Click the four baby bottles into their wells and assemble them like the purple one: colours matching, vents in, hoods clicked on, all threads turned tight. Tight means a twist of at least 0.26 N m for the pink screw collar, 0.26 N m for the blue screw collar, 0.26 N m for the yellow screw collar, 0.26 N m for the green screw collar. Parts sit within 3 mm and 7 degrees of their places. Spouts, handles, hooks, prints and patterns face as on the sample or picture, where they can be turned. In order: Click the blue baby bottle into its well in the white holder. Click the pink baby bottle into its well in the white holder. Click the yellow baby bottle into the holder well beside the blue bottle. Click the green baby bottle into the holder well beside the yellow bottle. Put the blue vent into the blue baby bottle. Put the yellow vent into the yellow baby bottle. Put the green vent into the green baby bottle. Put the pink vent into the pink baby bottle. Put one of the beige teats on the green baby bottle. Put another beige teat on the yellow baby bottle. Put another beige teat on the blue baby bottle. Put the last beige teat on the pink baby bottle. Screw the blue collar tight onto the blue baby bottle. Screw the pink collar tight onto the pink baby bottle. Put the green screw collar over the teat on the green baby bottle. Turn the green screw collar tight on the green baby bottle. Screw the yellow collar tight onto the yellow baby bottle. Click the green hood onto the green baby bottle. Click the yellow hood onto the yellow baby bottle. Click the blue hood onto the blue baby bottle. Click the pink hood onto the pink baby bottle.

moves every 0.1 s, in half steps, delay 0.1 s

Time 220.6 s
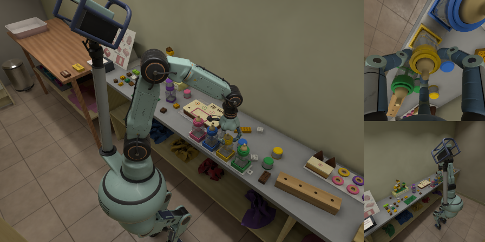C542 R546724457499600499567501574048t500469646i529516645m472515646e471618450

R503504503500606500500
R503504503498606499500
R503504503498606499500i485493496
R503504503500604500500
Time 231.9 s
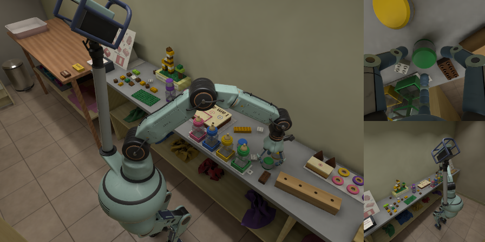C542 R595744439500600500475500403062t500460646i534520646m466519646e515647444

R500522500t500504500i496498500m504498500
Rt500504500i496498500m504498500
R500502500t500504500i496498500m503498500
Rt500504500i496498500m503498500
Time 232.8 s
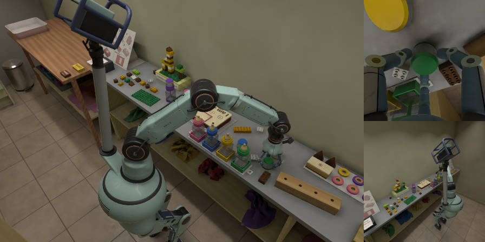C542 R595748440500600500475500403049t500467647i528517647m472516646e516648444

R498462499
R496436499t500510497m512493496
R492416501
R484400500
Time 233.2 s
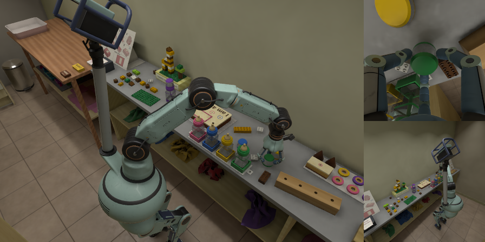C542 R594740439500600500475500403047t500468646i527515646m473515646e513645444

R474396499
R459398502
R443408502
R426426500
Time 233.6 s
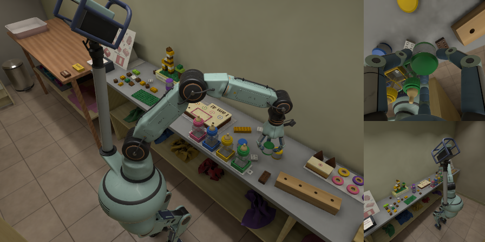C542 R590720440501600500475500403047t500468646i527515646m473515646e503636444

R413442500
R411460500
R421476501
R445496500
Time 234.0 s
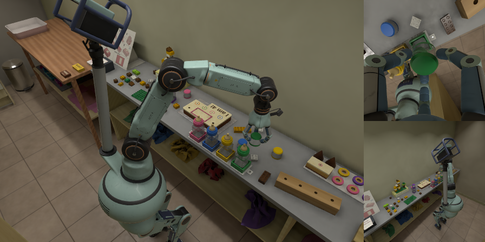C542 R571704440501600500475500403047t500468646i527515646m473515646e485624446

R470514501
R489514501
hold
hold
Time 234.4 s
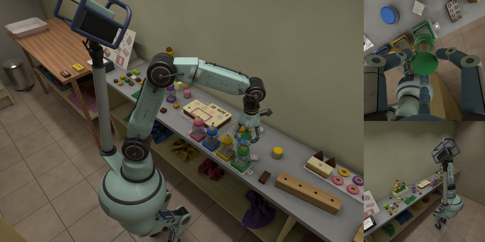C542 R563705440500600500475500403047t500468646i527515646m473515646e478620446

R498504499502500501500t500512496i484492494m515492495
R497512500503500500500t500518493i477488490m521488491
R499522502i476488489m522487490
R500528500t500518493
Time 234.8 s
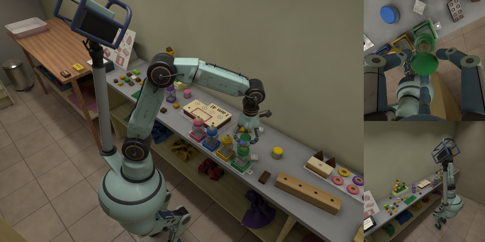C542 R562706440500600501475501403046t500469646i527516646m473516646e478620446

R500532500i476487489
R500536500
R500536500
R500532500
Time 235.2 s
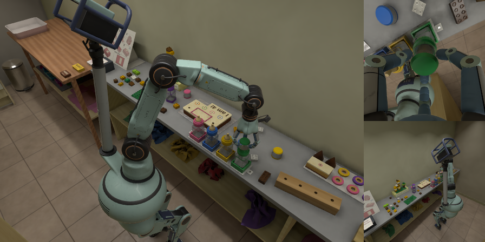C542 R562714440500600501475501403046t500469646i527516646m473515646e480621446

R500526500
R498526499
R500530500
R500532500
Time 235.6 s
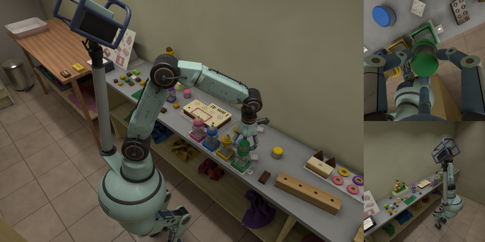C542 R562717440501600501475501403045t500469645i526516645m474515645e481622446

hold
R500528500
R500516500
R498504499
R500504500
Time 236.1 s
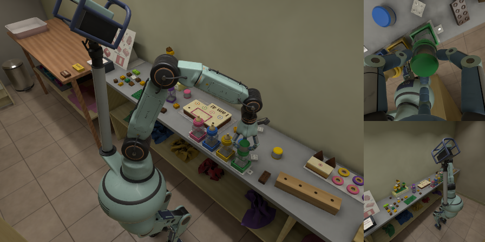C542 R562717440501600501475501403045t500469645i526516645m473515645e482622446

hold
hold
R498500499
R498496499
hold
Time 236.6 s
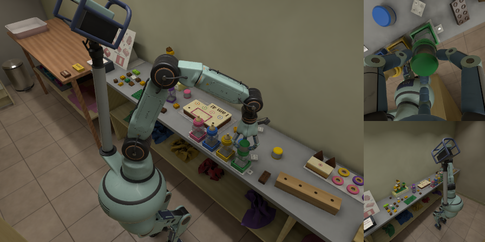C542 R562716440501600501475501403046t500469645i526516645m473515645e481622446

hold
Rt500514496i483490493m518490493
R499500502t500505499i494496498m506497498
Rt500499500i501501500m499501500
R500498500t500497500i502502500m497502500
R500484500t500495500i503502500m496502500
R500466500t500489500i509506500m490506500
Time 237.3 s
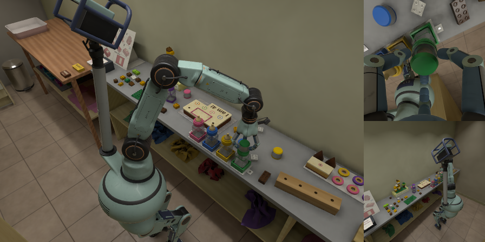C542 R562716440500600501475501403052t500466646i529517646m471517646e481622446

R509452502t500492501i508505501m492505501
R523450507
R552464516t500499500
R577482524i501500500
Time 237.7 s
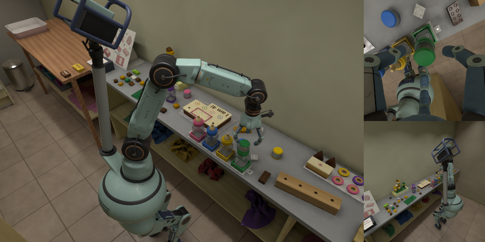C542 R566706441501600501475501403070t500457647i537522647m463521647e481621446

R593502529
R597514531
R599524532
R596532529
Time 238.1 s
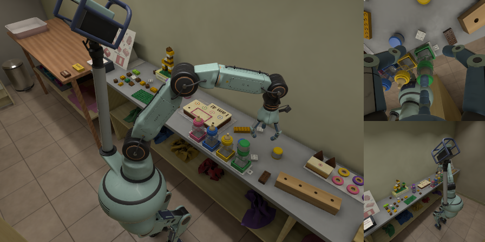C542 R586706447500600501475501403070t500457646i537522647m463522647e498631446

R587546527
R577560524
R563576519498500499500
R548586515
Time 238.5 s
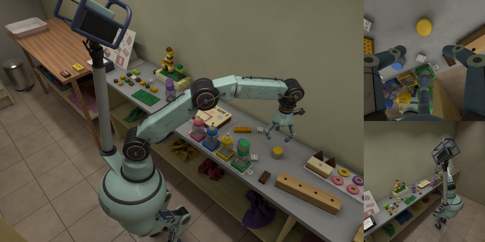C542 R605717453499600501475500403070t500457646i537522647m463522647e516649448

R532588509
R519582506
R507564504
R503540503
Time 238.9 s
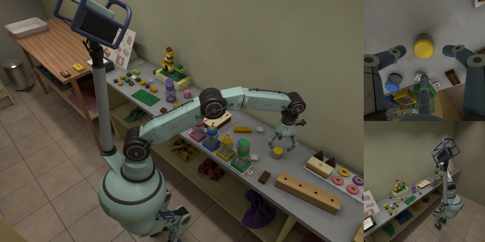C542 R611736455499600500475500403070t500457646i537522647m463522647e525662449

R500518500
R500504500
hold
hold
R500508500t500505500i496497500m504497500
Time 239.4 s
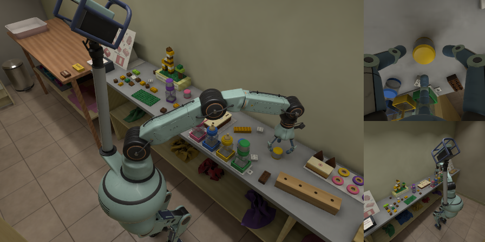C542 R611740455500600500475500403070t500457646i537522647m463522647e525663449

R497520500
R497528503t500505500i496498500m504498500
R499532502t500505500i495498500m505498500
R500528500t500505500i495498500m505498500
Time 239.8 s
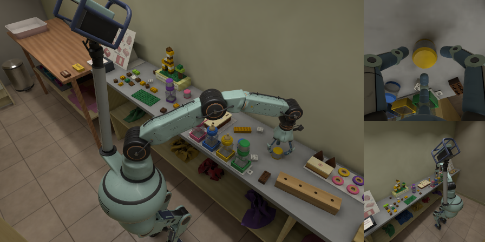C542 R610744455500600500475500403061t500462646i534519647m467519647e525664449

R500520500t500505500i495497500m504497500
R500512500t500505500i496497500m504497500
Rt500505500i496497500m504497500
Rt500499500i499500500m505498500
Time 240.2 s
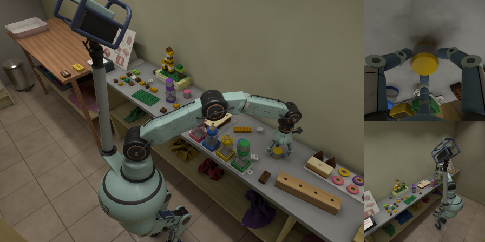C542 R611748455500600500475500403049t500468647i528516647m472516647e526665449

Rt500503499i495497498m505497498
Rt500508497i489494496m510494496
Rt500512496i485492494m513492494
R500496500m513493495
R498484499i486492495
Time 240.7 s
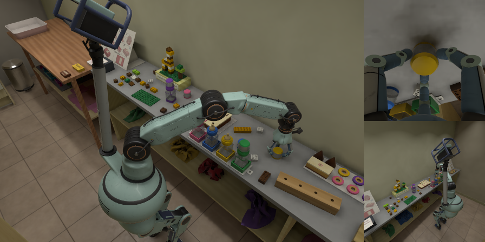C542 R611748455500600500475500403046t500469646i527516646m473515646e526665449

R498466499
R494442500
R492422501
R482408500
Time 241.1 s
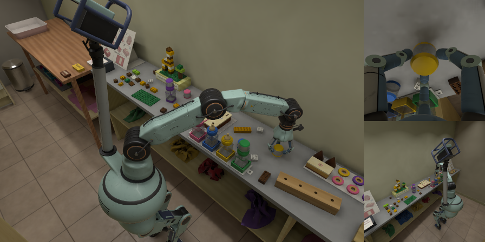C542 R610740455500600500475500403046t500469646i527515646m473515646e524662449

R473402501
R459406502
R446416501
R432428503
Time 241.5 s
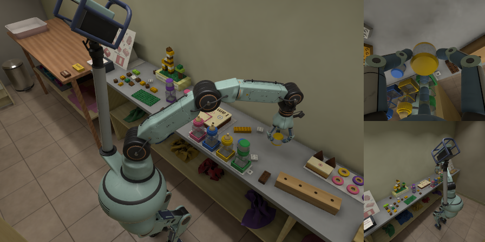C542 R604720455500600500475500403046t500469646i527515646m473515646e517651449

R422442502
R411454503
R402466504
R400476504
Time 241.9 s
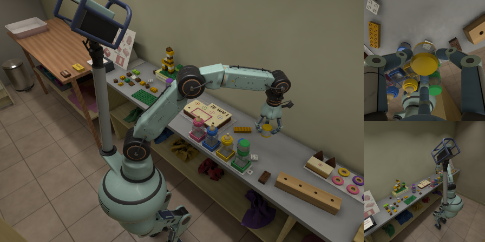C542 R587707456501600500475500403046t500469646i527515646m473515646e501634450

R398482502
R397486504
R398488502
R408496503
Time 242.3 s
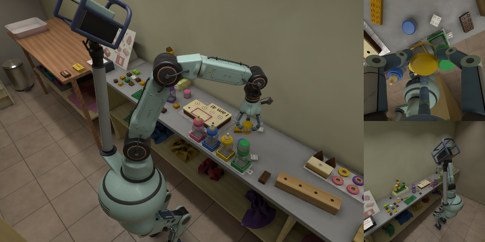C542 R564702457501600500475500403046t500469646i527515646m473515646e479621450

R421504503
R448514503m512492496
R473520501
R492514501
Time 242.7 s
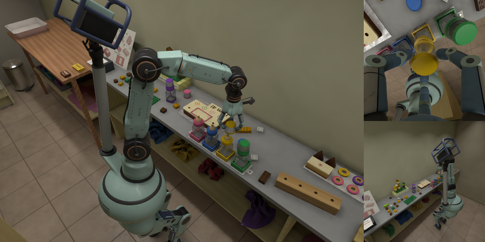C542 R547703457501600500475500403046t500469646i527515646m473515646e464616449

hold
R500500500
hold
Rt500513496i485490494m516491494
R501504498t500519493i478486490m522487489
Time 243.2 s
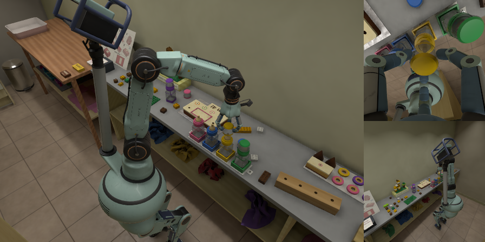C542 R546705458500600500475500403046t500469646i527515646m473515646e463616449

R500510497t500520493i477486490m523486489
R498520499i477486489
R500528500
R500534500
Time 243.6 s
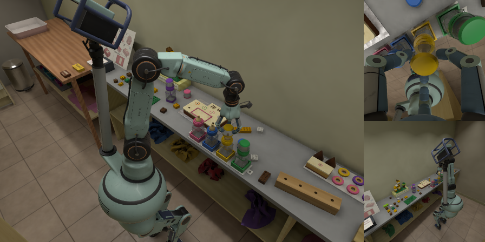C542 R546707457500600500475500403045t500469646i527515646m473515646e464616449

R500536500
R500536500
R502532501
R500526500
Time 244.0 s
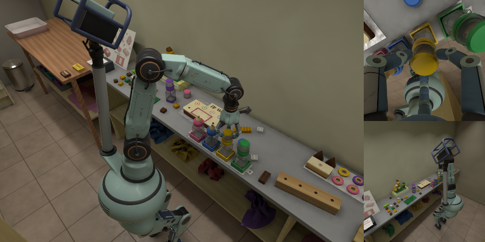C542 R546716457500600500475500403045t500469646i527515646m473515646e467617449

R500524500
R500530500i476487489m524487489
R500532500
hold
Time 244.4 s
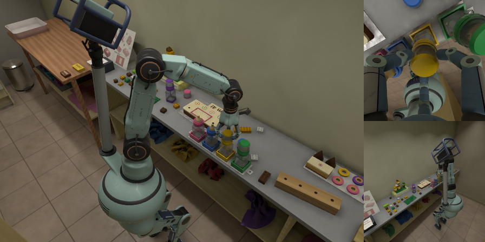C542 R546717457501600500475501403045t500470646i526515645m473515645e468617449

R500526500
R501514498
R501502498
R500500500
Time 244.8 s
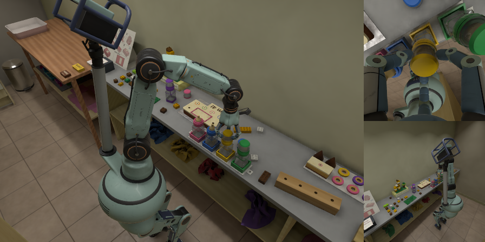C542 R546717457500600500475500403045t500470646i526515645m473515645e468617449

hold
hold
R500500500
R500498500
hold
R500498500
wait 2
R500500500t500510497i488493496m513493496
Rt500499500i499500500m501500500
Rt500498500i502501500m498501500
R500498500t500496500i503502500m497502500
R500486500t500490500i509505500m491505500
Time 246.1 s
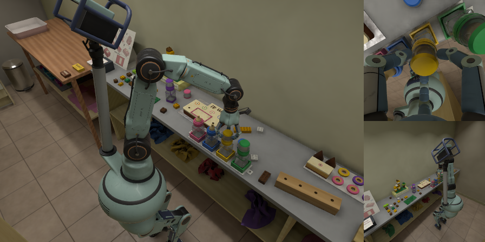C542 R546716457500600500475500403049t500467646i528516646m472516646e467617449

R502468501t500489500i510506500m491506500
R509456505500502500500t500493500i507504500m493504500
R521454513
R546464526500504500500i501500501
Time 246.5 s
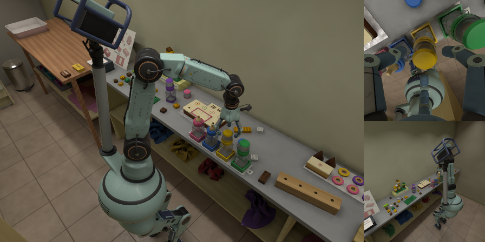C542 R547710458500600500475500403069t500457646i537522646m463521646e466616449

R567480539500506500500
R578500548502506501500
R576520546502506501500
R561546536500506500500
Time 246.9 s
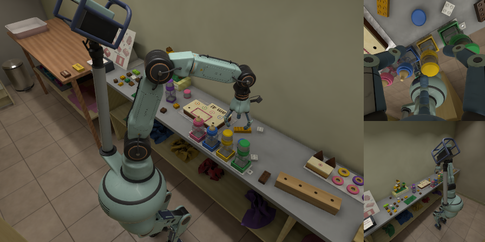C542 R560705465500600500471500404071t500457646i538522647m462521646e477620452

R542570525500506497500
R522588514501506498500
R509598505501506498500
R503592503501506498500
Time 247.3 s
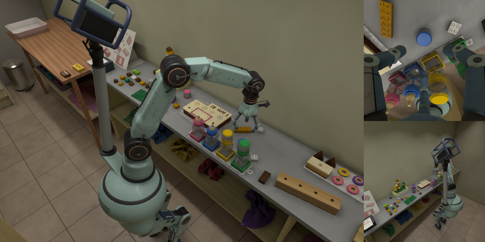C542 R570720471499600500467500406071t500457647i538522647m462521646e490628455

R499580502501506498500
R500558500
R500538500498504499500
R500518500
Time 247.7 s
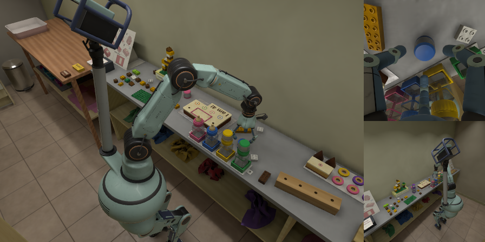C542 R570737472500600501463501407071t500457647i538522647m462521646e496632457

hold
R498500499
hold
Rt500505500i495498500m504498501
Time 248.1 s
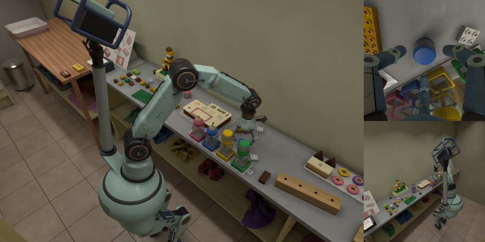C542 R570739472500600500462500408071t500457647i538522647m462521646e497632457

R498508499
R496518499t500505500i495498500m504498500
R497528500t500505500i495497500m505498500
R497532500t500505500i495497500m505498500
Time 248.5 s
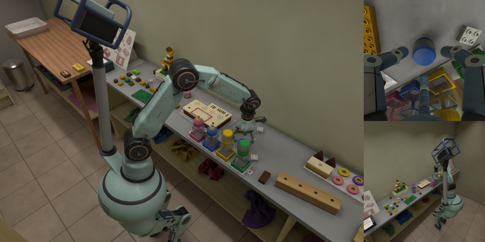C542 R570741471500600500462500408062t500461647i534520647m465520647e497633457

R500528500t500505500i495497500m504498500
R500520500t500505500i495497500m504497500
R500510500t500505500i495497500m504497500
Rt500501500i499499500m504497500
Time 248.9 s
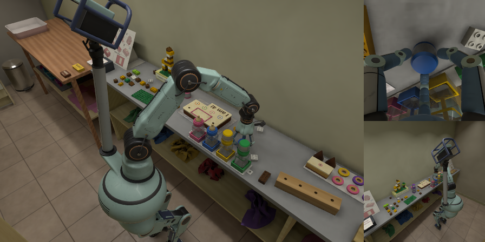C542 R569747472500600500462500408050t500467647i528517647m470517647e499635458

Rt500503499i495497498m505497498
Rt500508497i489494496m510494496
Rt500512496i485491494m514492495
hold
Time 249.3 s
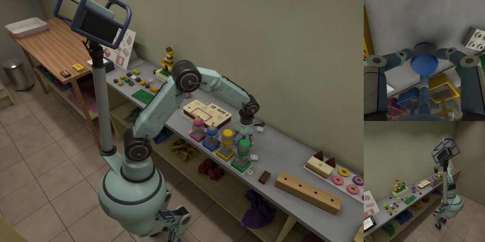C542 R569748472500600500462500408047t500469646i527516647m472516646e499635458

R500498500
R500484500
R498466499
R497444500
R497424500
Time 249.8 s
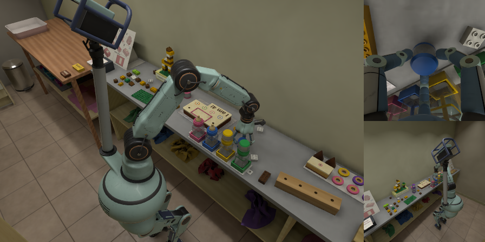C542 R569744471500600500462500408046t500469646i527515646m472516646e498633457

R493408499
R487402500
R480400502
R473404504
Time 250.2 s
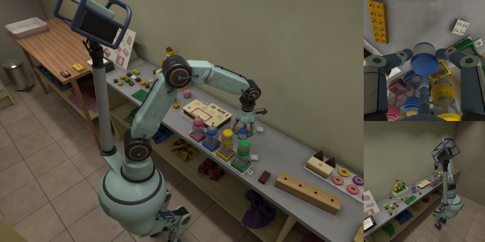C542 R568725471501600500462500408046t500469646i527515646m472516646e489627455

R462410504
R451424503
R438440502
R429460503
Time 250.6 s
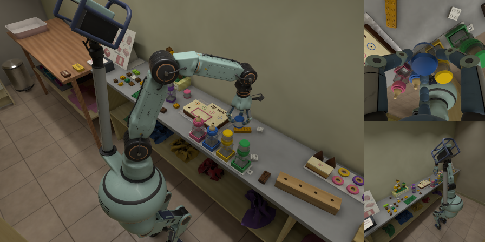C542 R561707472501600500462500408046t500469646i527515646m472516646e477621453

R417478505
R407492507
R411502506
R422512505
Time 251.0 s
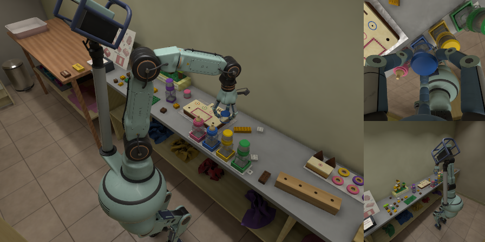C542 R542699473501600500462500408046t500469646i527515646m472516646e460615449

R451520503
R475522502
R492514501
R497506500
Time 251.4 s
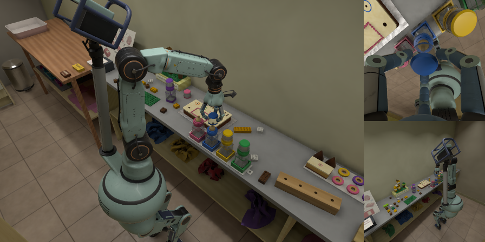C542 R530703474501600500462500408046t500469646i527515646m472516646e451614446

hold
hold
R503504503t500516494i479489491m519488492
R505512504t500519492i476487488m523486489
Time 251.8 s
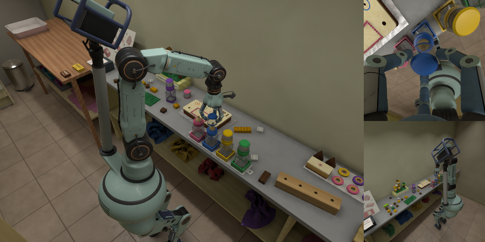C542 R529704474500600500462500408046t500469646i527515646m472516646e451614446

R503522503t500519492i475487488
R500530500
R500536500m524486489
R500538500
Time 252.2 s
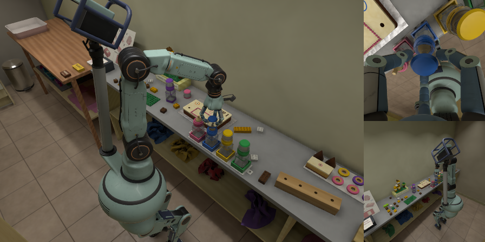C542 R530709475500600500462500408045t500470646i526516646m472516646e453614447

R500538500
R500534500
R500528500
R500524500
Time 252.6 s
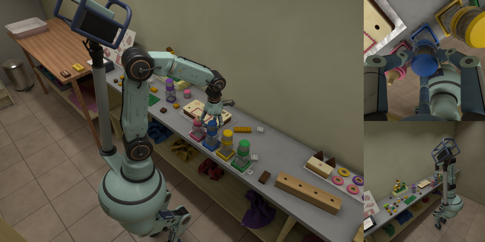C542 R530716475500600500462500408045t500470645i525516646m472516646e456614448

R500528500
R500532500
hold
R500526500
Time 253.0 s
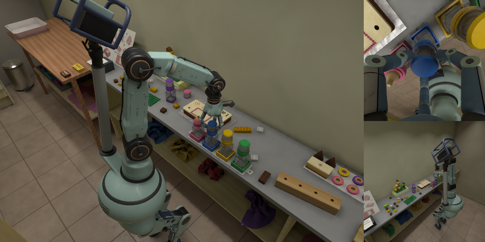C542 R530717475501600500462501408045t500471645i525516645m472516645e457614449

R500514500
R500500500
R500500500
hold
hold
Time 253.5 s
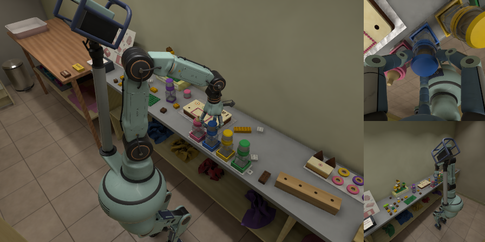C542 R530716475500600500462500408045t500470645i525516645m472516645e456614448

R500498500
R500494500
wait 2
Rt500514496i482489493m519490493
R500498500t500505499i494496498m507496498
Rt500499500i501501500m499500500
R500496500t500497500i502502500m497501500
R500482500t500495500i504502500m496502500
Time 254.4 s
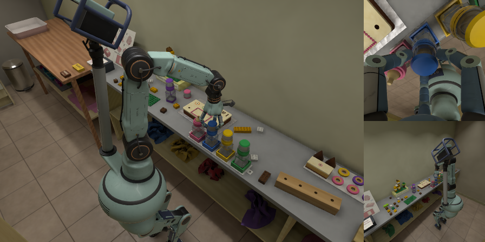C542 R530716475500600500462500408048t500469646i527516646m471516646e456614448

R500464503500498500500t500488500i511505500m491506500
R495452515500496500500t500491500i509504500m493505500
R490454531500492500500
R483472559500490500500
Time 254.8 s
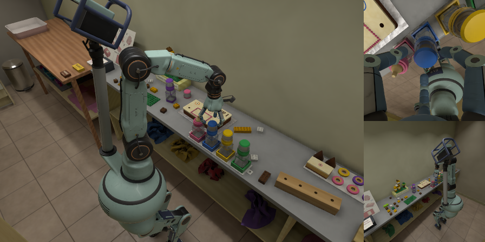C542 R529709476500600500463500407067t500458646i535521646m464521646e454614447

R478494584502490501500
R474512599502488501500t500499500
R471524604500488500500
R471526604500488500500
